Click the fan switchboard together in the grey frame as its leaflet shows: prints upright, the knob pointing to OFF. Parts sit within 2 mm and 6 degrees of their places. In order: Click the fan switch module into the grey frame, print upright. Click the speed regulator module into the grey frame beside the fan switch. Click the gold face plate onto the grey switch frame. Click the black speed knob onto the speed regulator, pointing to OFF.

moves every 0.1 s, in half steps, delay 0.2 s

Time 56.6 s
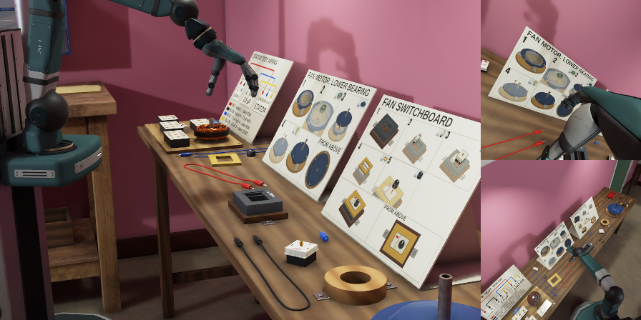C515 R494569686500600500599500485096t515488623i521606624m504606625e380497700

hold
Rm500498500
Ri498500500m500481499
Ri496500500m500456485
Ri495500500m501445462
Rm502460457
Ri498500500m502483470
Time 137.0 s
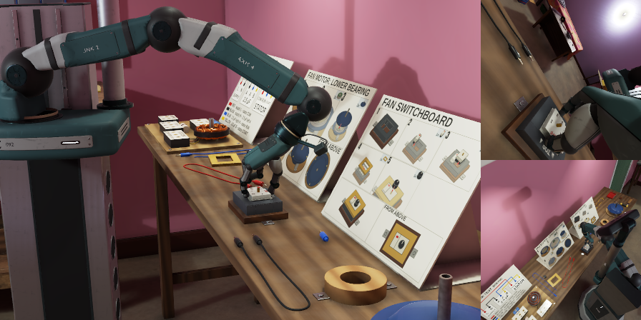C515 R509615616491594532404500472028t515517624i515575626m507545563e461525622

Rt500497500i500504500m500498507
Rm500498507
R498498500t500501500m500500506
R498492500m500500504
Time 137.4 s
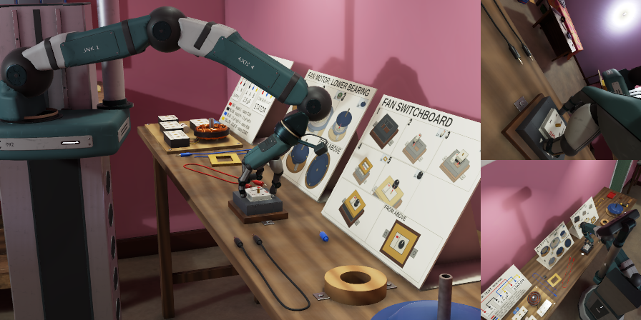C515 R509615616491594532404500472035t515512624i515581626m507544568e461525622

R500484500t500502500i500499500m500500503
R502486500t500505500i500495500m500500501
R500492500t500501500i500499500m500500501
hold
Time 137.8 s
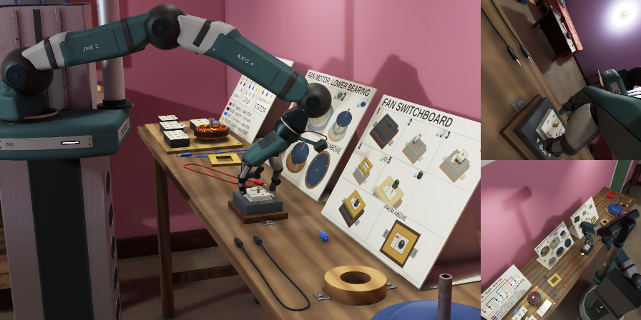C515 R509613616491594532404500473033t515513624i515580626m507543573e461523622

R500498500t500499500
Rt500505500i500493500
Rt500512500i500488500
Rt500508500i500492500
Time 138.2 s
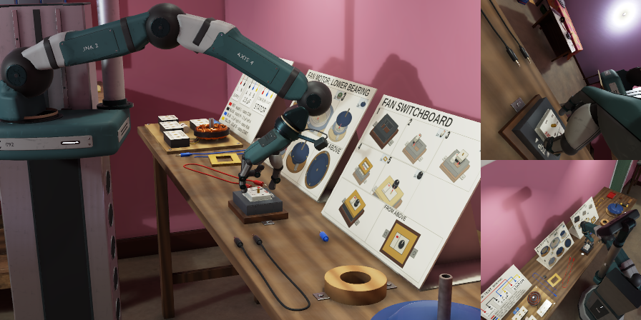C515 R509613616491594532404500473032t515515624i515579626m507543574e461523622

Rt500505499i500496499m500500499
Rt500502500i500497500m499500500
Rt500499500i500497500
Rt500504499i500493499m500500499
Rt500501500i500498500m500500501
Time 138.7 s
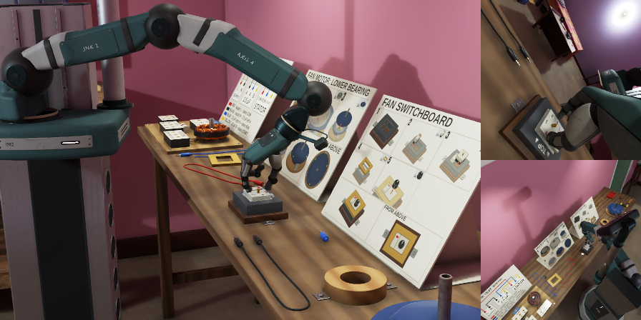C515 R509613616491594532404500472017t515524624i515569625m507543574e461523622

Rt500506499i500494499m500500499
R498504500t500500501i500501500m500500501
R498508500i500503500
R500512500t500499501
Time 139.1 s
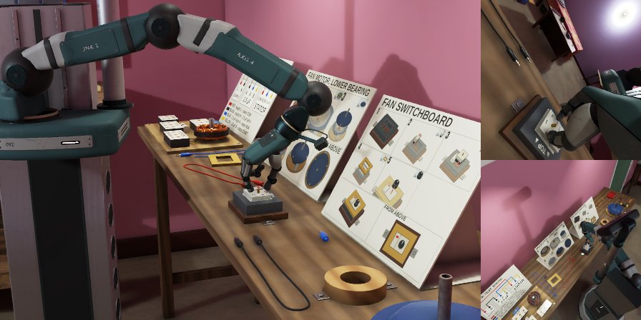C515 R509613616491594532404500472012t515527624i515564625m506543574e461523622

R500514500
R500520502i499503501
R500524502t501498500i500504501
R498524502i500504501
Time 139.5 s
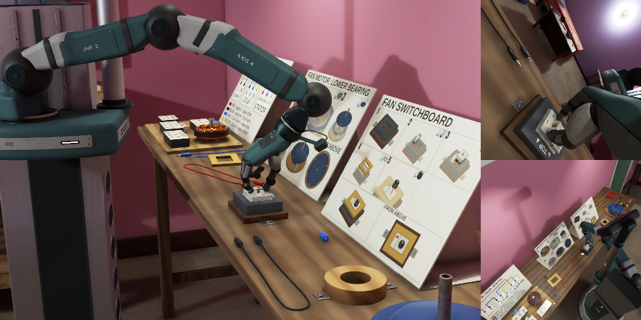C515 R509613616491594532404501473011t514528624i515564625m506543574e461524621

hold
Rt502497501i500505502
hold
R500520502t501501500i500501501
R500508502500500500500t502506499i501496499m500500497
R498498502t502506499m500500498
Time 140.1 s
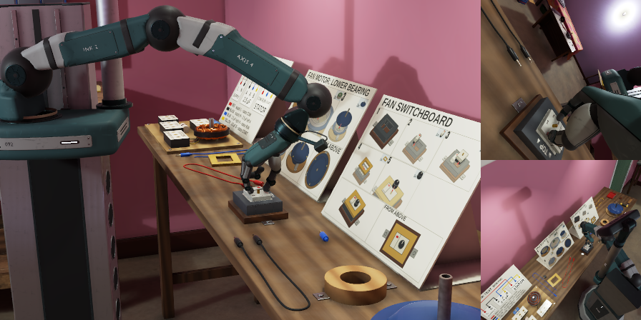C515 R509614616491594532404500473011t514528624i515564625m506543574e461524621

R498494500t501501500i501500500m500500498
Rt500488501i499512501m500500501
Rt500481501i499518501m500500502
Rt500484501i499515501
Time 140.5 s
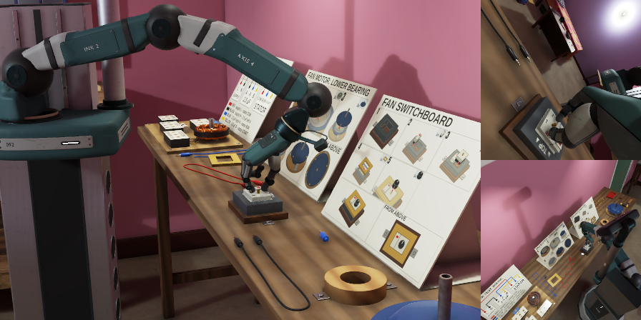C515 R509613616491594532404500473005t515532623i516561624m506543572e461523622

Rt500491500
Ri500503500
hold
hold
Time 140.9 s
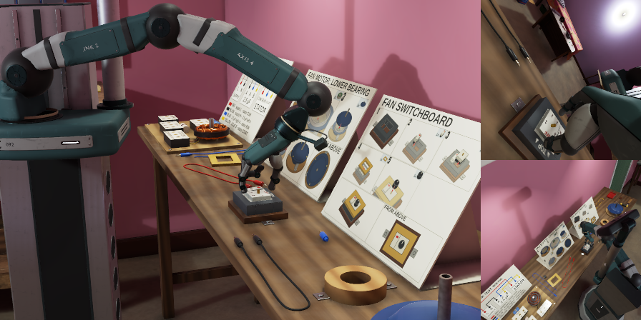C515 R509613616491594532404500473032t515514625i515580626m506543574e461523622

hold
R500502500
R500508500
R500514500
R500514500
R500510500
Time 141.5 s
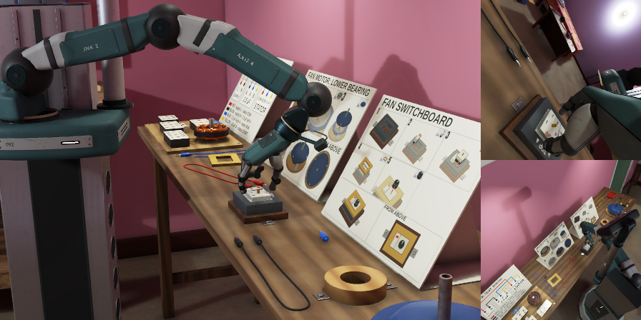C515 R509614616491594532404500473034t515513624i515581625m506543574e461523622

hold
hold
Rt500506500i500495500
hold
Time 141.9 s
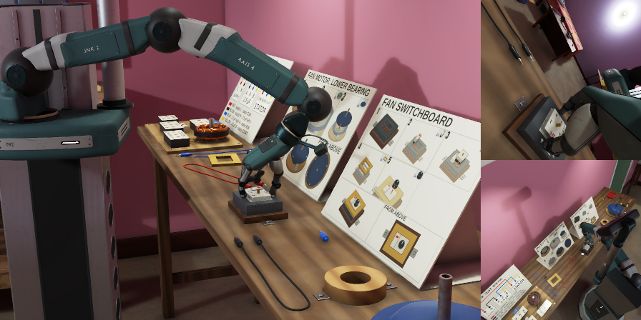C515 R509616616491594532404500473034t515513624i515581625m506543574e461525622

Ri500495500
Rt499500500i500495500
Rt500499500i500495500
Rt500504499
Rt501514498i501489498m500500497
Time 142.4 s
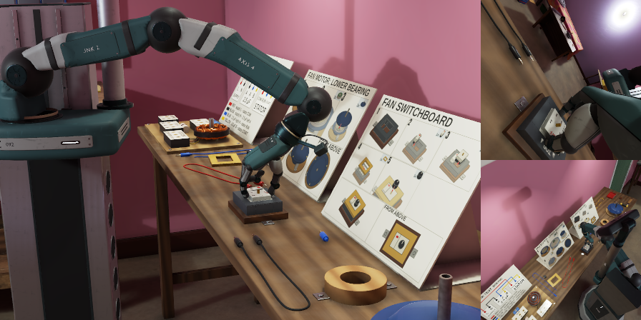C515 R509616616491594532404500473027t515517624i515575626m506543574e461525622

Rt501521496i502482496
Rt502521496i503480495m500500497
R498496500t502522495i503478494m500500497
R498494500m500500497
Rm500500497
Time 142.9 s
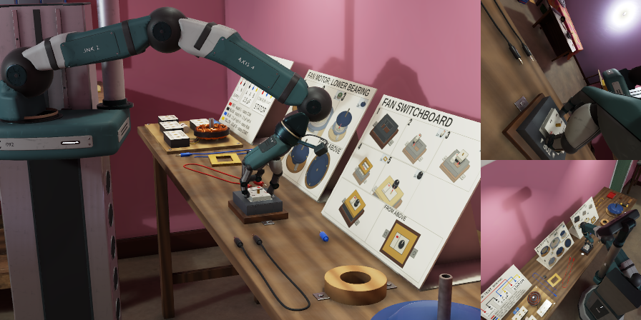C515 R509616616491594532404500473024t515519624i516573625m506543571e461525622

R500496500m500500497
hold
Rm500500497
Rt501517497i501484497
Rt500506499i500495499m500500501
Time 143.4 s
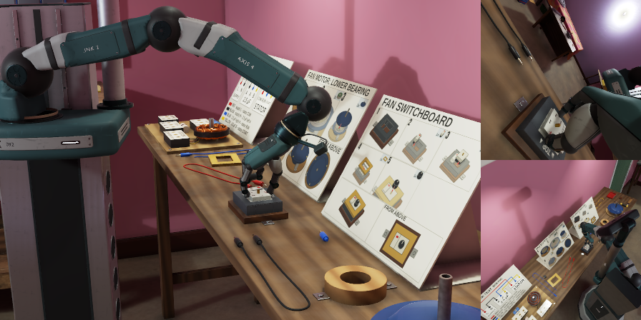C515 R509615616491594532404500473024t515519624i516573625m506543567e461524622

Rt500499500i500501500
Rt500497500i501503500
Rt500495500i500505500
Rt500494500i500506500m500500504
Rt500496500m500500505
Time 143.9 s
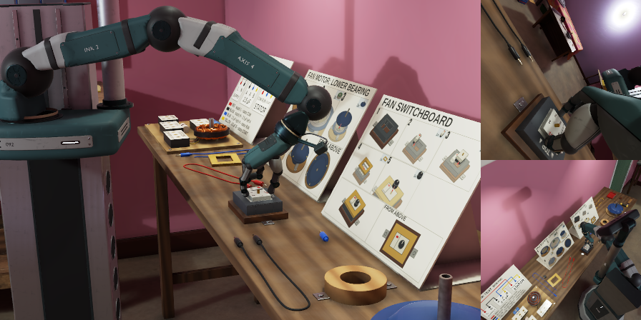C515 R509615616491594532404500473027t515517624i515575626m506543567e461524622

Ri500502500m500500505
R500498500t500495500i500505500m500500504
R500486500t500484500i500516500
R500470500t500476499i500523499
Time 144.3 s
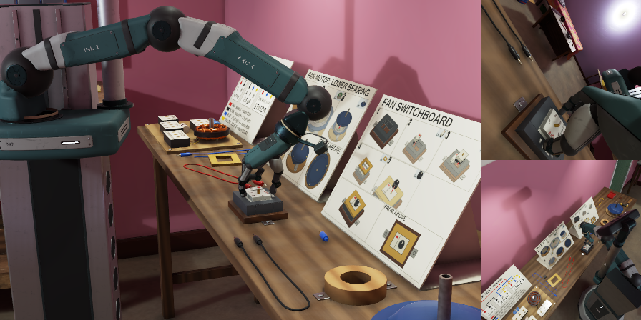C515 R509615616491594532404500473035t515512624i515581626m506543572e461524622

R498440502502498498500i500518498
R496420504506492492500i500509498
R494436508514478480500
R492468510522464470500
